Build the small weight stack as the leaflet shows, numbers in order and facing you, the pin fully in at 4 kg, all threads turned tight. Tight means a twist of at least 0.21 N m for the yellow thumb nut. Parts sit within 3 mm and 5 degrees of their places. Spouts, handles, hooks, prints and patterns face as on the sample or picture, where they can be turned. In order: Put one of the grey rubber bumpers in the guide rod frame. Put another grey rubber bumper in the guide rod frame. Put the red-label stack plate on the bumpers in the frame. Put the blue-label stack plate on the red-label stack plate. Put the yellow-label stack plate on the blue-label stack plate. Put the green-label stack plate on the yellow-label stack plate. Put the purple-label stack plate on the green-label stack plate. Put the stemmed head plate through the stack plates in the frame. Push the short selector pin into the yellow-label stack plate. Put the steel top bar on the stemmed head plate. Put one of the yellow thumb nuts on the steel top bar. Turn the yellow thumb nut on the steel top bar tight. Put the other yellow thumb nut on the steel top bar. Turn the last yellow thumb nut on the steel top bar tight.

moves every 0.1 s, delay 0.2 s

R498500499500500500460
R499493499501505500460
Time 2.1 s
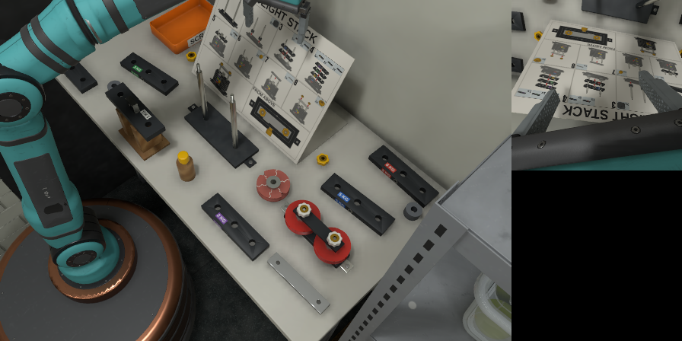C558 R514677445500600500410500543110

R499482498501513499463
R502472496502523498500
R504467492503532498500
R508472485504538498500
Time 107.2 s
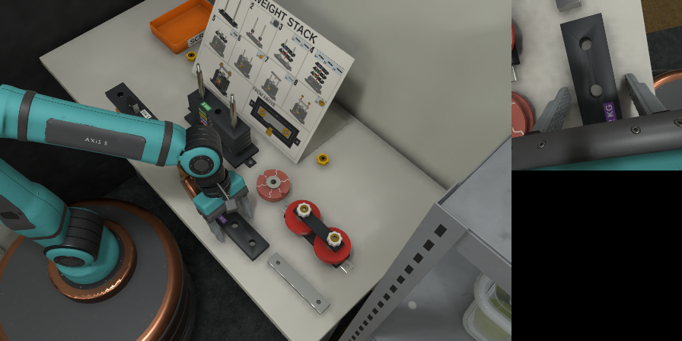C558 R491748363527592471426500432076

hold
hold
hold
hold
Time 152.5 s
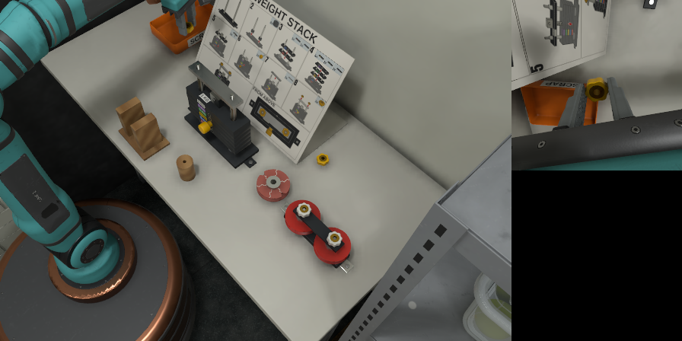C558 R460710485500600501450501413030

R515472436499496500500
R515473435499496500500
R514474435499496499500
R514475436499496499500
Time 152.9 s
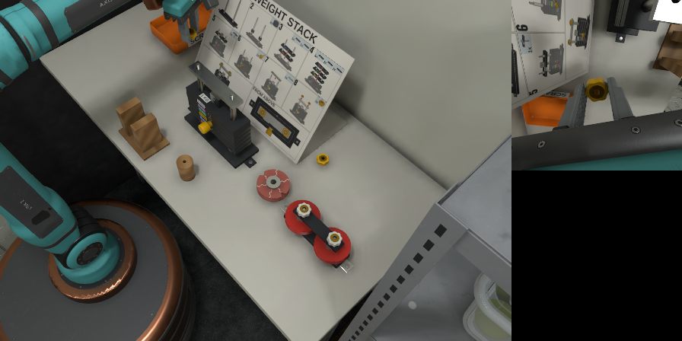C558 R465699464500600500455500411030

R513478440
R511490453499497500500
R507502469
R504508484499498500500
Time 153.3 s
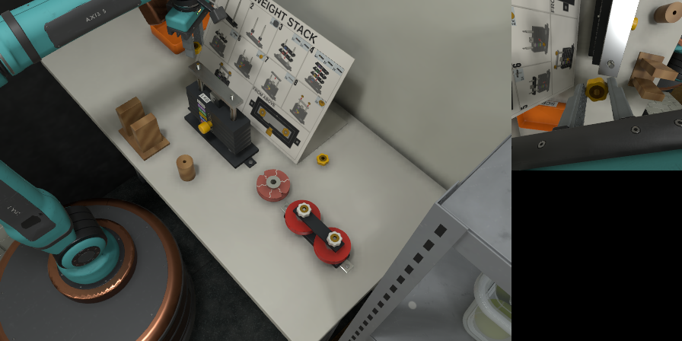C558 R470691444500600500458500409030

hold
hold
R499501499
hold
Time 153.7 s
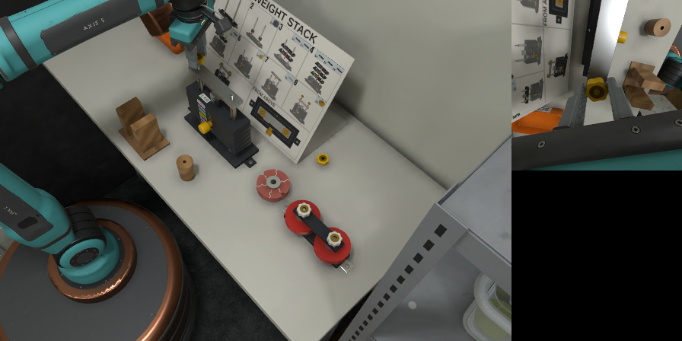C558 R471693440500600499460499408030

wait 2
R499503499501499500500
R499505499501498501500
R499507499
R499508499
R499509500
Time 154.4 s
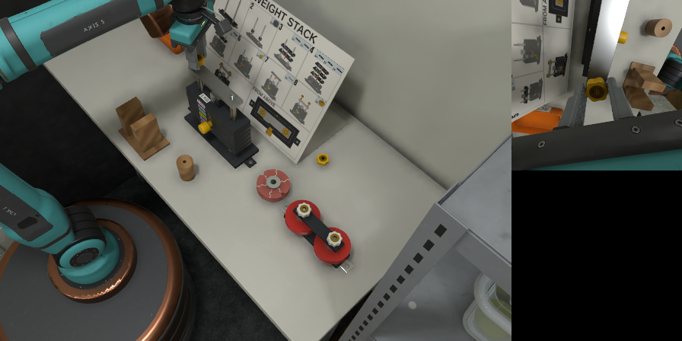C558 R471694440499600500461500408030

R499510499
R499508499
R499504499
hold
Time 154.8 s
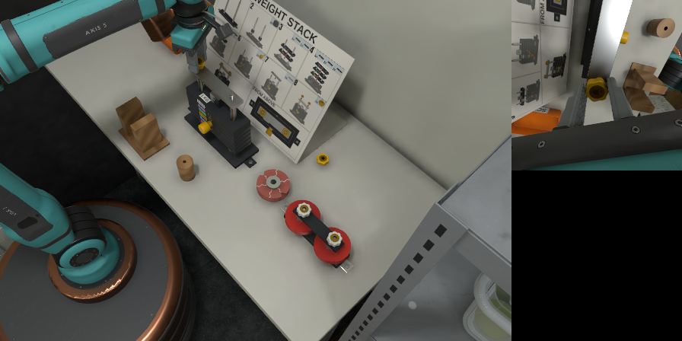C558 R471697440499600500461500408030

hold
R499502499500514500500
R499502499500529500500
R499502499500547500500
R499502499500558500500
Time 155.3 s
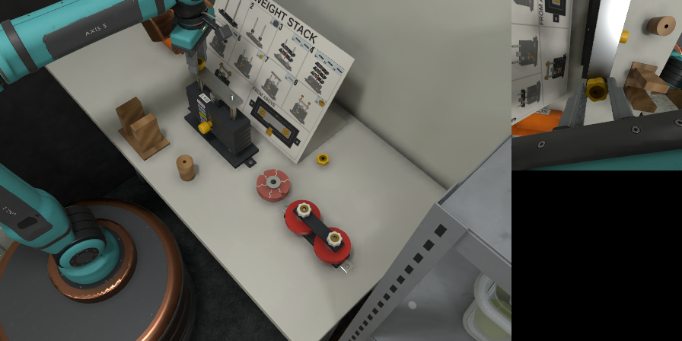C558 R471697440499600500450500413030

R499502499499564500500
R499502499499567500500
R499502499499567500500
R499502499499567501500
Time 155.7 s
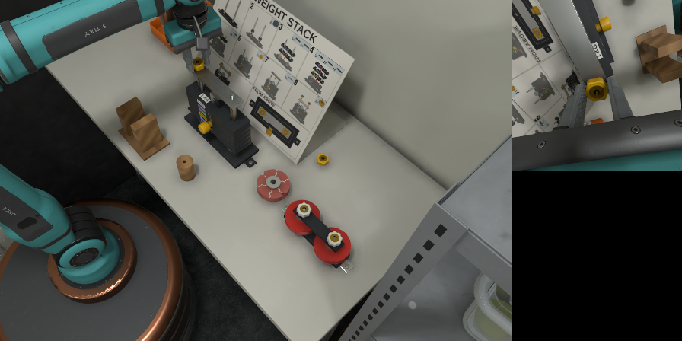C558 R471697440499600501406500465030

R499502499499567501500
R499501499499567501500
R499501499499568501500
R499501499499568501500
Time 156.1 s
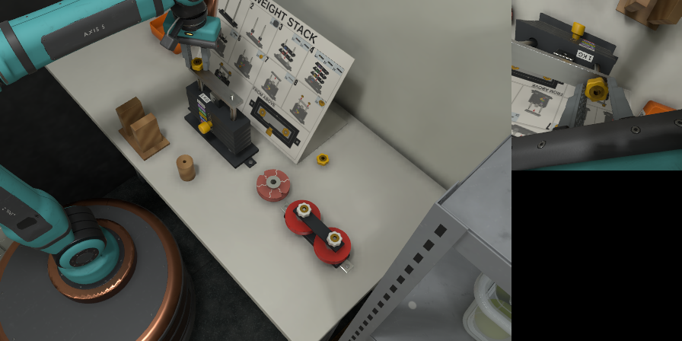C558 R470697440500600501409500541030

R499501499499567501500
R499501499500566501500
R500501499500566501500
R500501499500567501500
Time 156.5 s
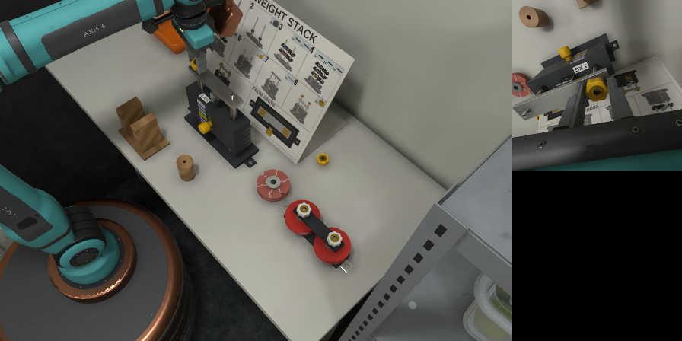C558 R470697440500600500465499594030

R500501499499567501500
R500501499499567501500
R500501499499566500500
R500501499499566501500
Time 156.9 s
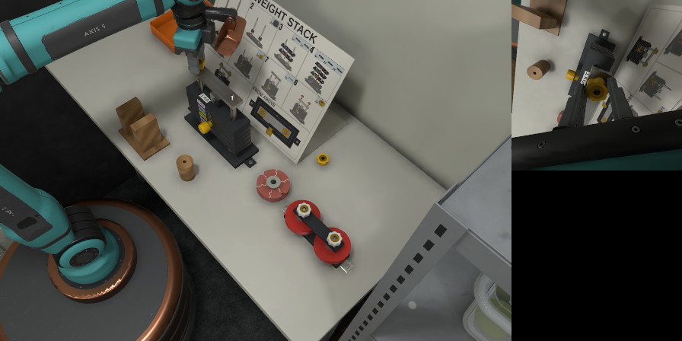C558 R470697441499600501541500591030

R500501498499567501500
R499501498499567501500
R499501498499567501500
R499501498499566501500
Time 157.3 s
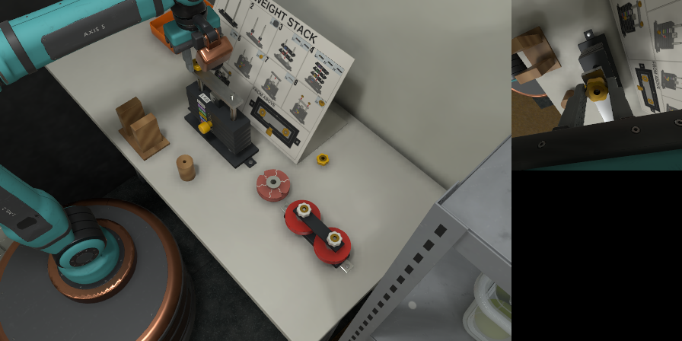C558 R471697441500600501593500536030

R499501498499566502500
R499501498499565502500
R499501498499555502500
R499501498500542502500
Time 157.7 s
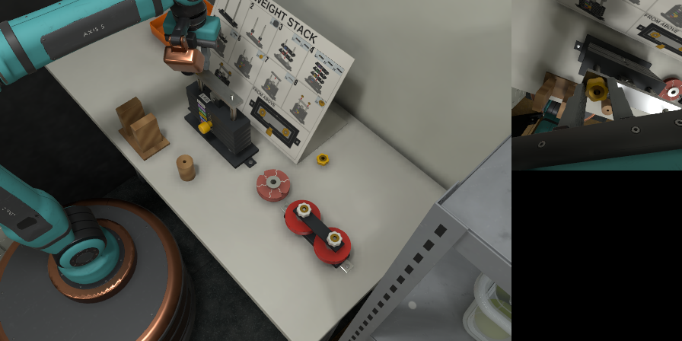C558 R471697441501600501592500461030

R499501498500524502500
hold
R499501498500503501500
hold
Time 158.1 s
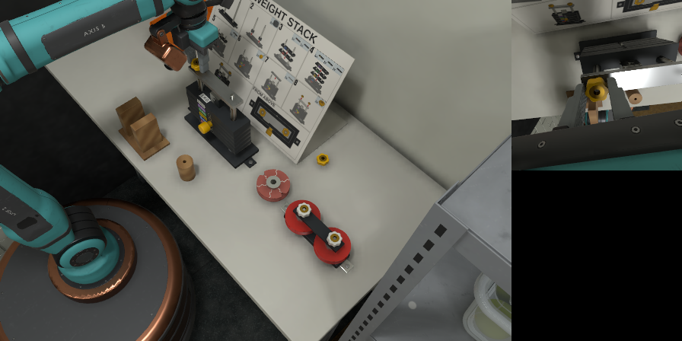C558 R471697441500600500571500429030

hold
R498501498500500501513
hold
hold
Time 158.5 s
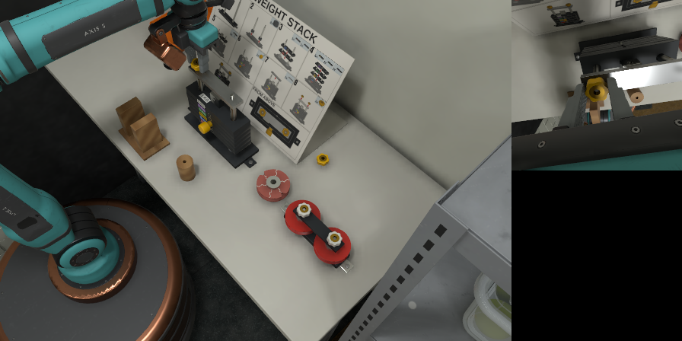C558 R471697440500600500570500429040

hold
R500500500500497500500
R500500500500485500500
R499500500501469500500
R499501499501452500500
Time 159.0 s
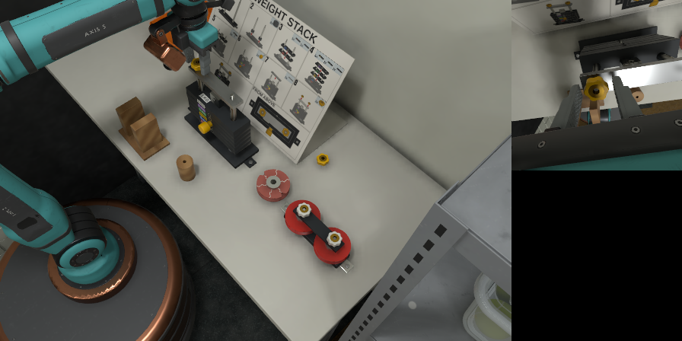C558 R471697440499600500571501430043

R499501499501440500500
R499501499501433499500
R499500500501431499500
R499500499501430499500
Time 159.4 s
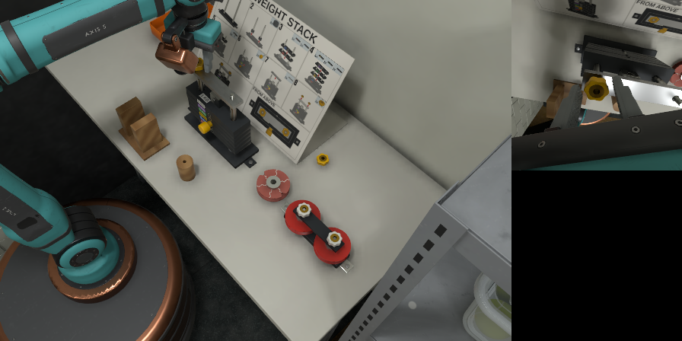C558 R471698440499600500597501478043

R499500499500430499500
R499501499500430499500
R499501499501430499500
R499501499501430500500
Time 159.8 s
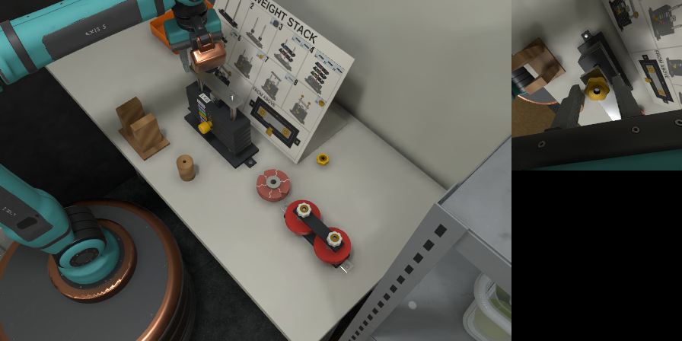C558 R471697440499600500583501556043

R499500499501430500500
R499500499501431500500
R499500500501431499500
R499501499501431499500
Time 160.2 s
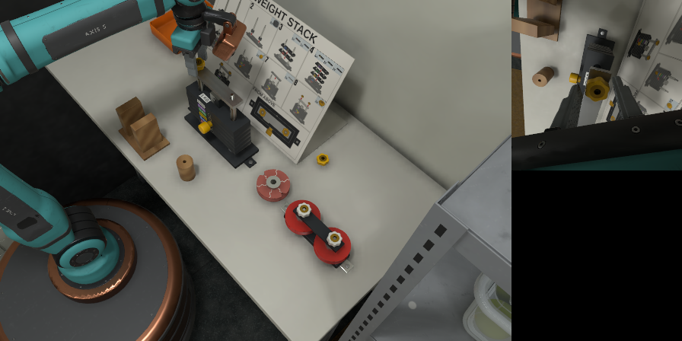C558 R470697440499600500516500599043

R499501499501430499500
R499501499501430500500
R500500499501430500500
R500500499501430500500
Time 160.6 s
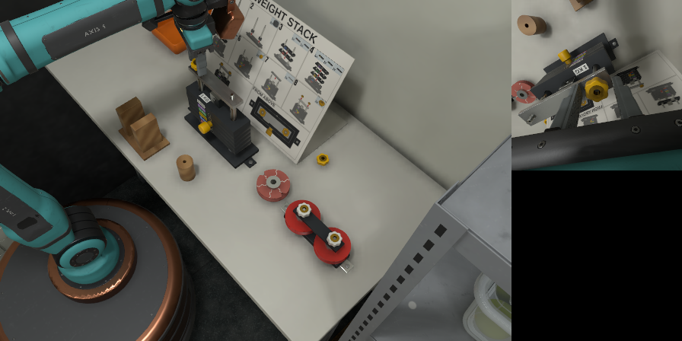C558 R470698440499600500439499579043

R499500499501430500500
R499501499501430500500
R499501500501430499500
R499501500501431499500
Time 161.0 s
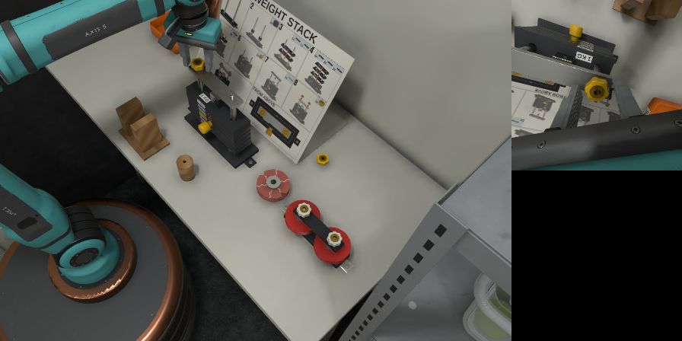C558 R471697440499600501400499510043

R499500499500431499500
R499500499500431500500
R499500499500430500500
R499501500501430500500
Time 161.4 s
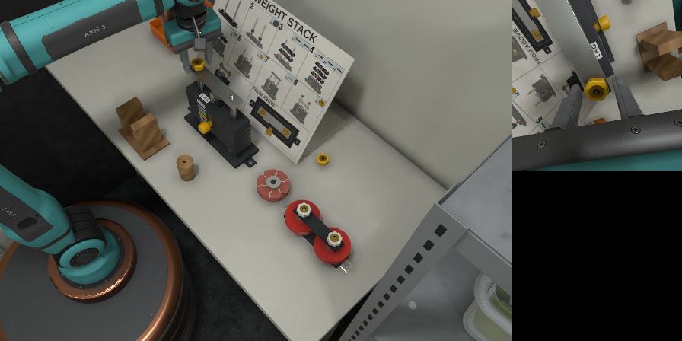C558 R470697440500600500424500434043

R499501499501432500500
R499501499500443500500
R500500499500456500500
R500500500500474500500
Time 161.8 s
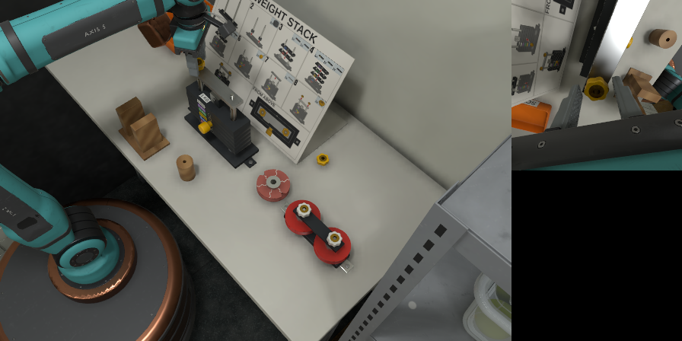C558 R470697440499600501495501400043

hold
R499501499
R499501499500500499478
hold
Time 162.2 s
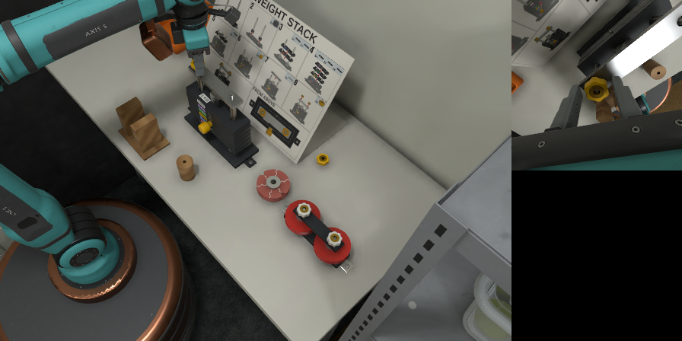C558 R471697441499600500526501403043

hold
hold
R499500499500503500500
R499500499500515500500
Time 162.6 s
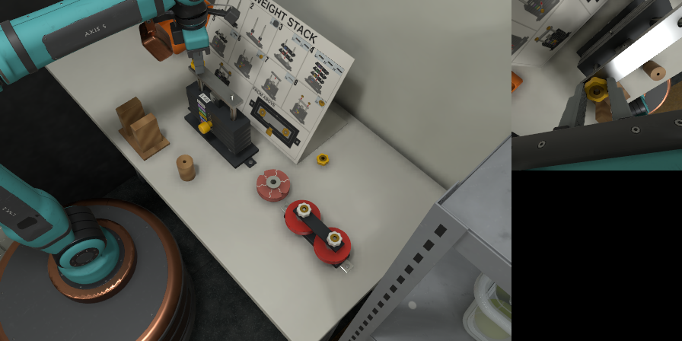C558 R471698440499600500526500403029

R499500499500531500490
R499500499500548500500
R499500499500560501500
R499500499499567501500
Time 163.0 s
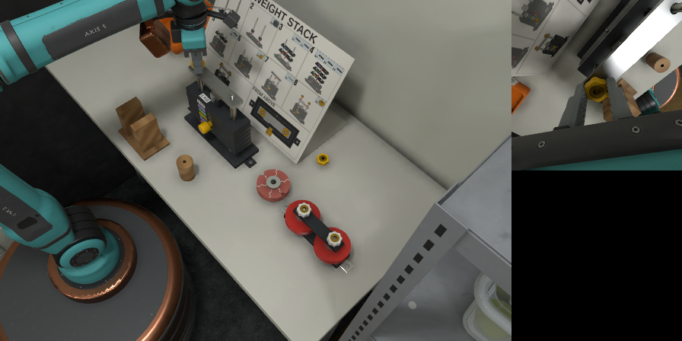C558 R471698440500600500497500400028

R499500499499569501500
R499500499499570500500
R499501499499570500500
R499501499499570501500
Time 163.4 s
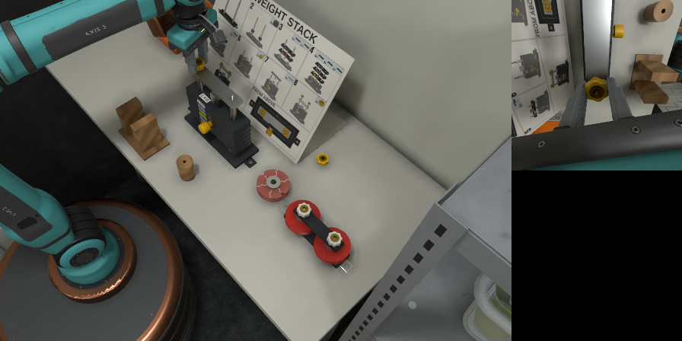C558 R471698440499600501427500431028

R499501499500569501500
R499501499500569501500
R499501499500570501500
R499501499500570501500
